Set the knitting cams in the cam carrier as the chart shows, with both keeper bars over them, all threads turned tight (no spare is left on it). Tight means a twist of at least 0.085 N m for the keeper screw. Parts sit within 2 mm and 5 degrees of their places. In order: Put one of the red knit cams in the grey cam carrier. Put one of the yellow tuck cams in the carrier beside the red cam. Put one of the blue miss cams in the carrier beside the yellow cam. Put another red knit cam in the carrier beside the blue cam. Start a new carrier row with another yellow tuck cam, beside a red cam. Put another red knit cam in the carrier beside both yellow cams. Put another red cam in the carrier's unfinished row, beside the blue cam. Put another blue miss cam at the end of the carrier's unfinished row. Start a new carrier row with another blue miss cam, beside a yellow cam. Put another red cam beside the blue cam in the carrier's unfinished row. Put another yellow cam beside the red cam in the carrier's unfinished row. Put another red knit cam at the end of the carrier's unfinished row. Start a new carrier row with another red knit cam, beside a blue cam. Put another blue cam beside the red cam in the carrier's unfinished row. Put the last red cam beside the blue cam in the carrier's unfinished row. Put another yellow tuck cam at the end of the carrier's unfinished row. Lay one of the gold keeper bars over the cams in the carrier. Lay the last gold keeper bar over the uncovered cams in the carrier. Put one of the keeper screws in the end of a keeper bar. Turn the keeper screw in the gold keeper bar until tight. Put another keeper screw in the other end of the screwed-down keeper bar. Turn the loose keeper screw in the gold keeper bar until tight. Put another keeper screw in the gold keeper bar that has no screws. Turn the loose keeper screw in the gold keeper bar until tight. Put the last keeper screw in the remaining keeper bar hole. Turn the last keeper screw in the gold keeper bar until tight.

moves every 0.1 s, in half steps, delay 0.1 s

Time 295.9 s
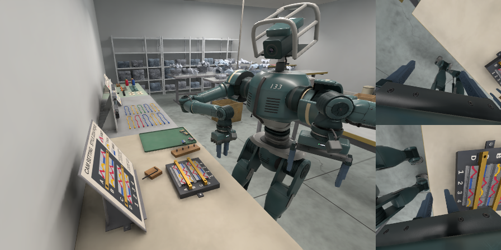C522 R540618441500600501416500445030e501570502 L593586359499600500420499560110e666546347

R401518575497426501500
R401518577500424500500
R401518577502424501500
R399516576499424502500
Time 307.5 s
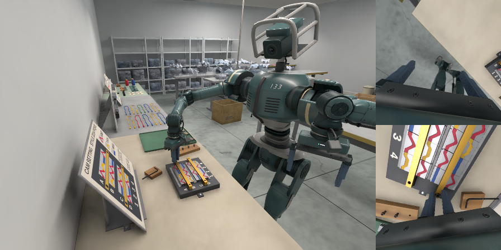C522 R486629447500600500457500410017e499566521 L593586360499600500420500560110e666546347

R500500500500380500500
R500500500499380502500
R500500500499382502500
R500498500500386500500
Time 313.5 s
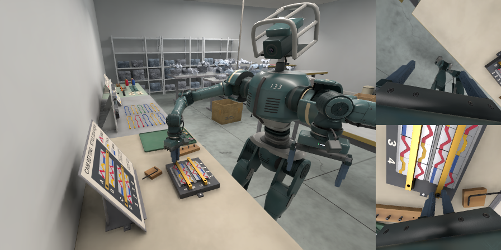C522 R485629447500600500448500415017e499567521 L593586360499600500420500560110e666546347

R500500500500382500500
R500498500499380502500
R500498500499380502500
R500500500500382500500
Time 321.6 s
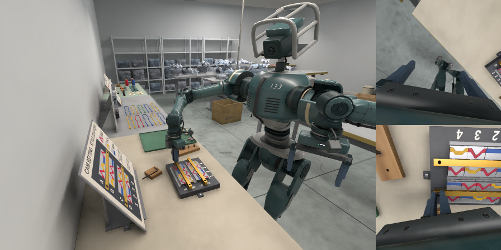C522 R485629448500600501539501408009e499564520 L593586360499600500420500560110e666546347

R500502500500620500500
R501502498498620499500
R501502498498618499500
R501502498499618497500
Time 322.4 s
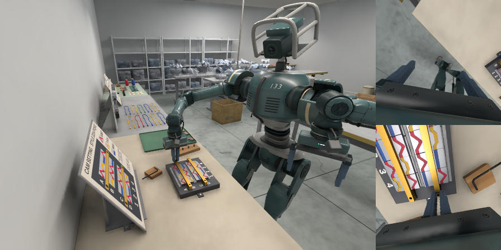C522 R486629448500600500404500471008e499567521 L593586360499600500420500560110e666545347

R499502497498618499500
R499502497498620499500
R499502497500620500500
R497502497500620500500
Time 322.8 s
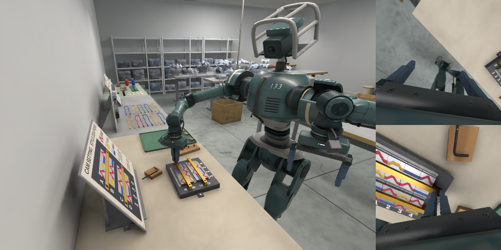C522 R486629448500600500418500557008e500570521 L593586360499600500420500560110e666545347

R497502497500620500500
R496502499500618500500
R496502499500618500500
R496502499500620500500e504510501
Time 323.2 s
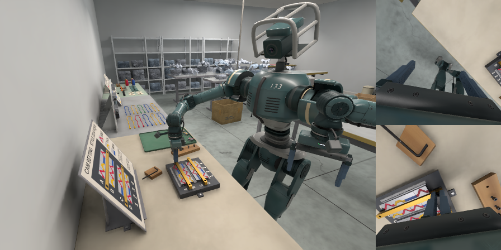C522 R486629448500600500493500600008e501574521 L593586360499600500420499560110e666545347

R496502499500620500500
R496502499500620500500
R496502501500620500500
R496502501500614500500
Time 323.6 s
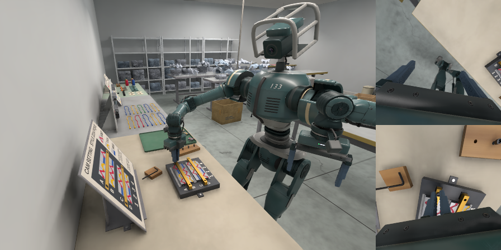C522 R486629447500600500574500568008e502576521 L593586360499600500420499560110e666545347

R497502501500592500500
R497502501500560500510
R497502501500512500509
R498500499500464500500
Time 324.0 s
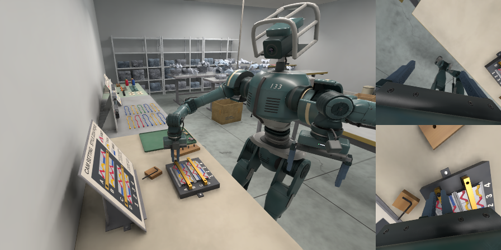C522 R486630448500600500599500517018e504579520 L593586360499600500420500560110e666545347

R501498498499422502500
R501498498499394502500
R500500500499382502500
R499500502500382500500
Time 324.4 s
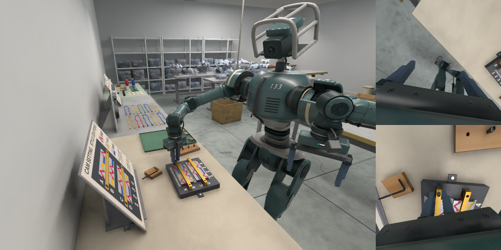C522 R485629447500600500570500571017e503577521 L593586360499600500420500560110e666545347

R500500500500382500500
R500500500499380502500
R500500500499380502500
R500500500499380502500
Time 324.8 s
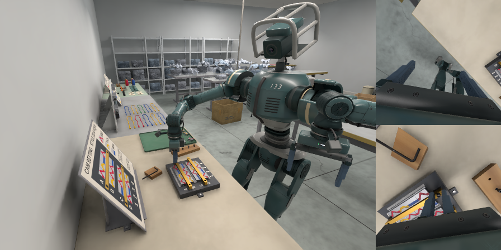C522 R485630447500600500477500597017e501573521 L593586360499600500420500560110e666545347

R500500500499380502500
R500500500499382502500
R500500500500382500500
R500500500500380500500
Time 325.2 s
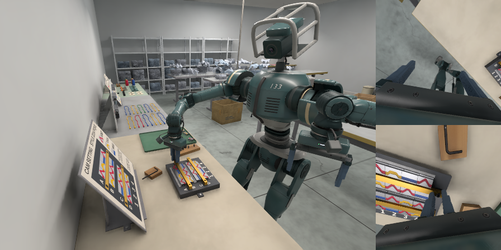C522 R486630448500600500410500543017e500570521 L593586360499600500420500560110e666545347

R501498498499380502500
R502500501499380502500
R500500500500382500500
R500500500500382500500
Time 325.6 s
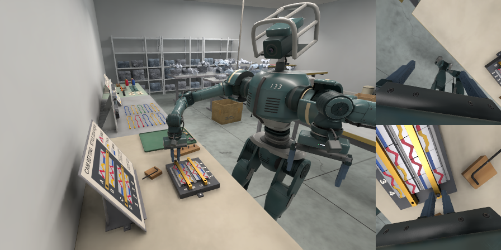C522 R486630448500600500406500466017e500568521 L593586360499600500420500560110e666545347

R500500500499380502500
R500500500499380502500
R500500500500382500500
R500500500500382500500
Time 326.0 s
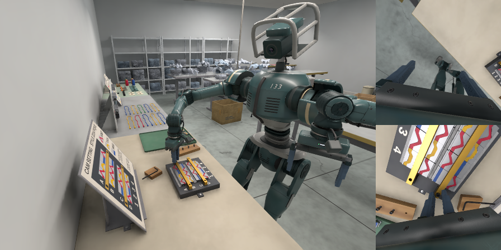C522 R486630448500600500468500405017e499566521 L593586360499600500420500560110e666545347

R500500500499380502500
R500500500499380502500
R500500500500380500500
R500500500500386500500
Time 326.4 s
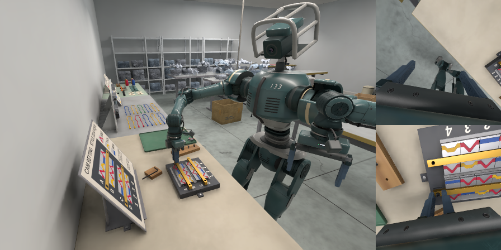C522 R486630448500600500563500422017e498564521 L593586360499600500420500560110e666545347

R500500500499410502500
R500500500499438502483
R500500500500466500500
hold
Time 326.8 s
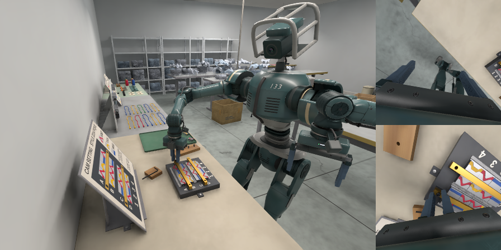C522 R486630448500600500592500461012e498563521 L593586360499600500420500560110e666545347

hold
hold
hold
R500500500500522500500
R500500500500548500500
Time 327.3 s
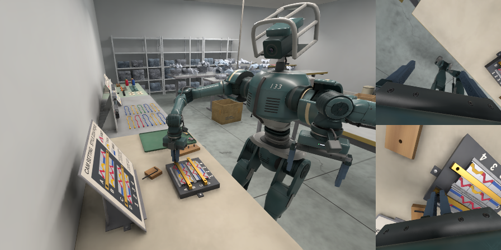C522 R486630448500600500592500461009e498563521 L593586360499600500420500560110e666545347

R500500500500580500500e500500500
R500500500501606498500
R500500500501616498500
R500500500501618498500
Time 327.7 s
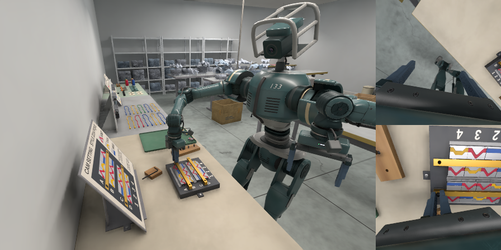C522 R485630448500600500549500413009e498563521 L593586360499600500420500560110e666545347

R500500500500620500500
R501500498500620500500
R501500498501618498500
R501500498501618498500
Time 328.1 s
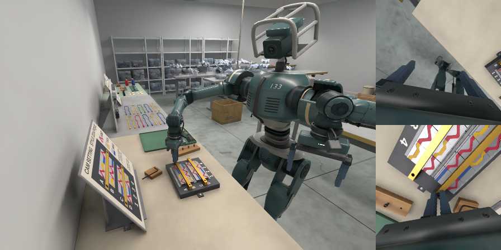C522 R485630448500600500463500407009e499565521 L593586360499600500420500560110e666545347

R501500498500620500500
R501500498498620499500
R499500497498620499500
R499500497500620500500
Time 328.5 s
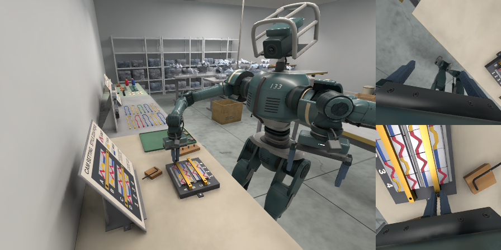C522 R486630448500600500404500471009e500568521 L593586360499600500420500560110e666545347

R499500497500618500500
R498500499500614500500
R498500499500586500500
R500500500500556500500e500500500
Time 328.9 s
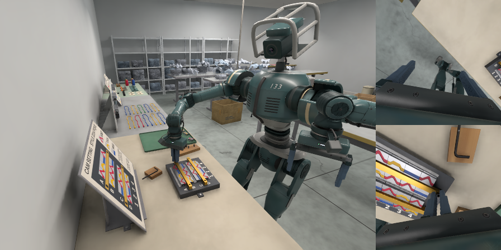C522 R486630447500600500415500553009e500571521 L593586360499600500420500560110e666545347

R500500500500500500500
hold
hold
hold
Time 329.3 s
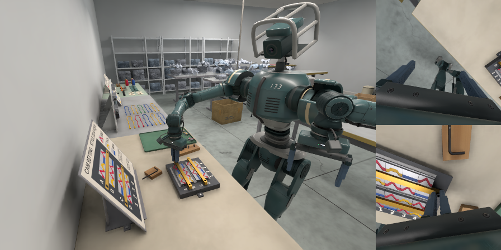C522 R486630447500600500418500557008e500570521 L593586360499600500420500560110e666545347

hold
R500500500500500500510
R500500500500500500506
hold
R500500500500482500500
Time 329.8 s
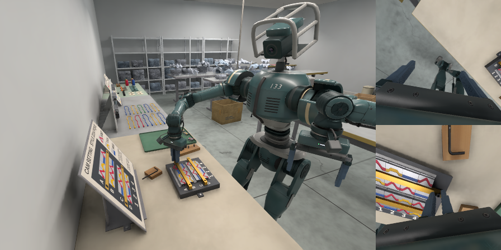C522 R486630447500600500418500557014e500570521 L593586360499600500420500560110e666545347

R500500500500452500500
R499500502500436500500
R499500502500432500500
R500500500499448502500
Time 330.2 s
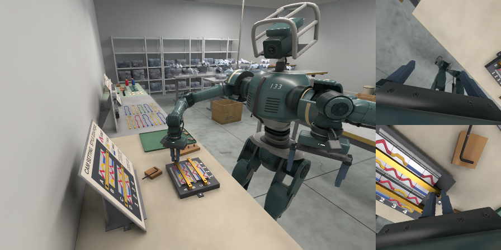C522 R485630448500600500403500525014e500569521 L593586360499600500420500560110e666545347

R500502500500476500486
R500504500
hold
hold
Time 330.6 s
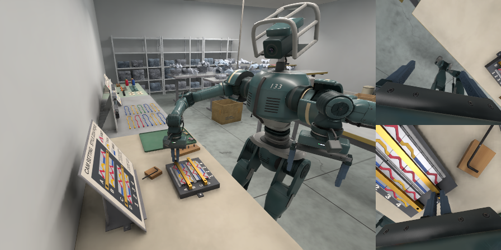C522 R486630448500600500400500508009e500569521 L593586360499600500420499560110e666545347

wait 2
R498502499499510502500
R498504499500544500500
R497504501500576500500
R497504501500592500500
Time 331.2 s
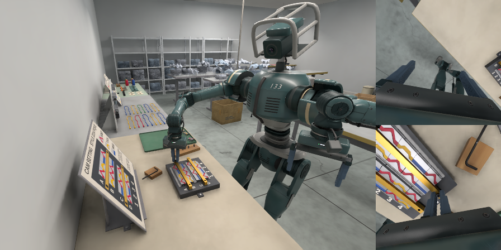C522 R486630447500600500402500521009e500569521 L593586360499600500420499560110e666545347

R499506502500594500500
R499506502501594498500
R499506502501596498500
R499506502501596498500
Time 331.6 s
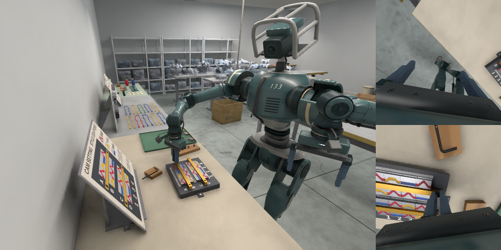C522 R485630447500600500437500577009e501572521 L593586360499600500420499560110e666545347

R500506500501596498500
R500506500501596498500
R502506501500594500500
R502504501500594500500
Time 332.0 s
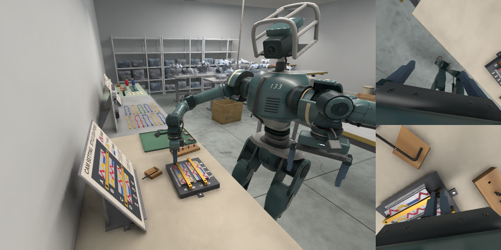C522 R485630448500600500502500600009e502574521 L593586360499600500420500560110e666545347

R503504499501586498500
R503504499501552498500
R501504498500520500500
hold
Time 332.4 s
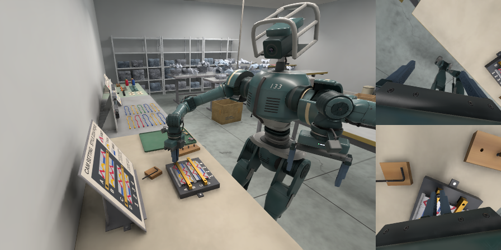C522 R485630448500600500555500584009e502576521 L593586360499600500420500560110e666545347

hold
R501498498500500500513
R501494498498500499500
R501486498
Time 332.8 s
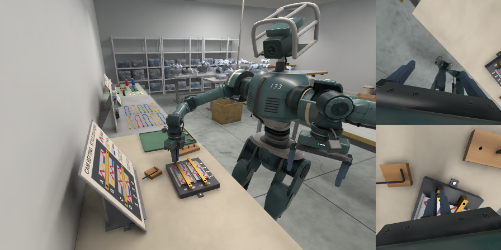C522 R485630448500600501556500583017e502576521 L593586360499600500420500560110e666545347

R499480502500500500500
R501478509500492500500
R504480518500478500500
R510488539500452500500
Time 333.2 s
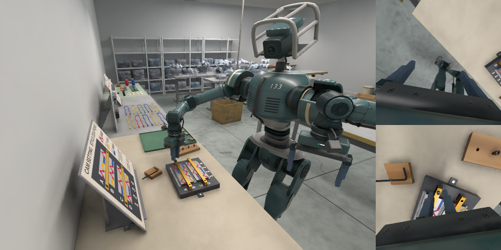C522 R486626448500600500554500584022e502575522 L593586360499600500420500560110e666545347

R512496559500430500500
R514500572500416500500
R517502575501410498500
R518502578503408499500
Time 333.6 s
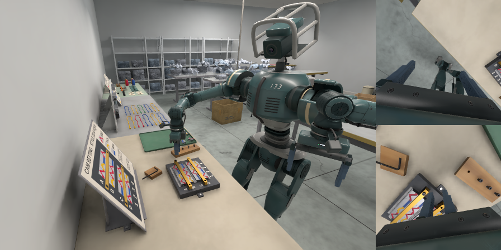C522 R488624462500600500501500600022e504571538 L593586360499600500420500560110e666545347

R517500577502408501500
R517500577500408500500
R516502573500410500500
R513510561502424501500
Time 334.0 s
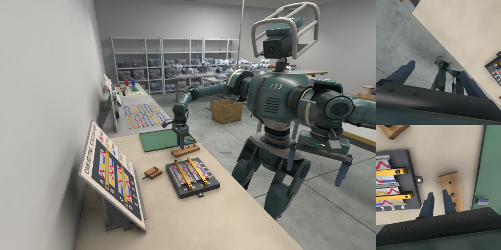C522 R492625479500600501437500577022e509566554 L593586360499600500420499560110e666545347

R510520547502444501500
R506524527501468498500
R503522509501488498500
R499514502
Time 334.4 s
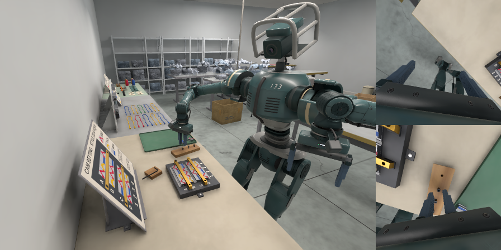C522 R494628487500600501414500551022e512564559 L593586360499600500420499560110e666545347

R500506500500500500500
R500500500
hold
hold
hold
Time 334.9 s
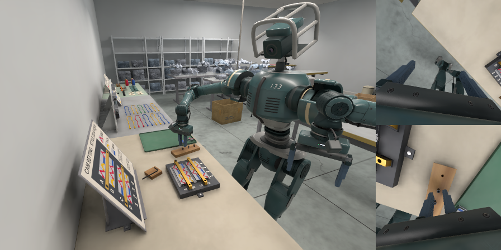C522 R494630487500600501413500550022e512565559 L593586360499600500420500560110e666545347

R498510499
R498520499
R500524500
R500522500
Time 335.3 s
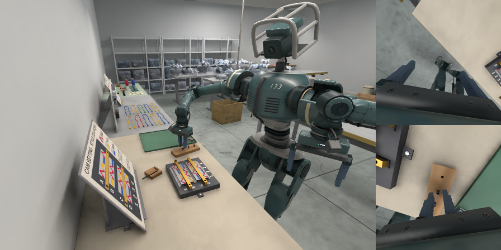C522 R494632487500600501413500550022e512566559 L593586360499600500420500560110e666545347

R500512500
hold
hold
R500500500499500502478
hold
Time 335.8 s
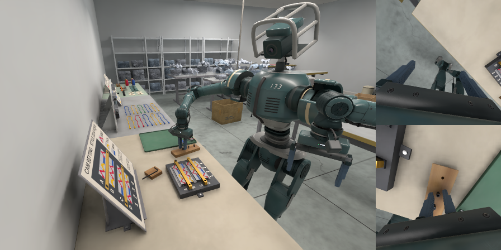C522 R494635487500600501413500550022e512567558 L593586360499600500420500560110e666545347

R500500500500500500500
hold
hold
hold
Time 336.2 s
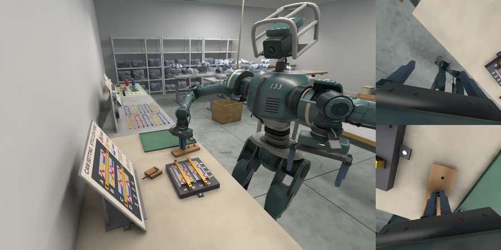C522 R494635487500600501413499550009e512567558 L593586360499600500420500560110e666545347

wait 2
R500490500
R501474498
R502450494500494500500
R502434488500484500500
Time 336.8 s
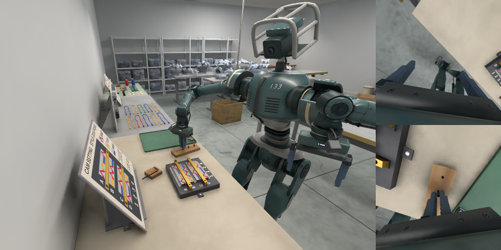C522 R494631487500600501413499550009e512566559 L593586360499600500420500560110e666545347

R502444469500462500500
R504468449500440500500e472498457
R508488433500426500500e467504441
R507496427500420500500
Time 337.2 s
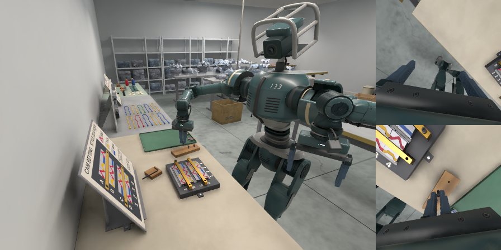C522 R495621479500600501402499518009e509564554 L593586360499600500420500560110e666545347

R507500427500416500500
R506500426499416502500
R508500425497416501500
R508500425498414499500
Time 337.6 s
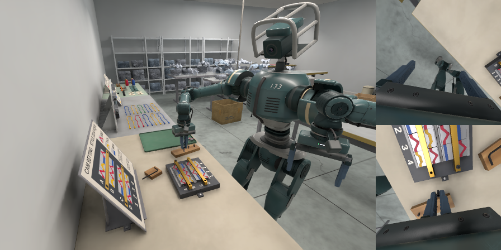C522 R496621460499600500414499449009e502566535 L593586360499600500420500560110e666545347

R507500427500414500500
R507500427500416500500
R507500427497416501500
R507500427497414501500
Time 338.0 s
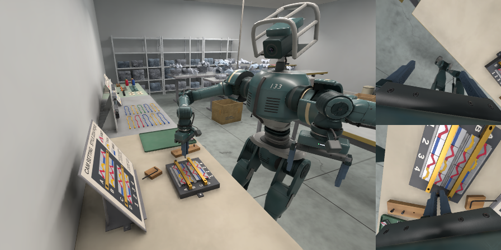C522 R498621446500600500455500411009e499566523 L593586360499600500420500560110e666545347

R507500427500414500500
R508500425500416500500
R508500425499416502500
R507500427497414501500
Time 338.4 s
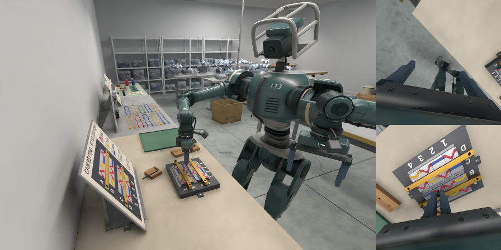C522 R500621430500600500517500401009e499565507 L593586360499600500420500560110e666545347

R507498427498414499500
R507500427500416500500
R507500427499418502500
R506500432499422502500
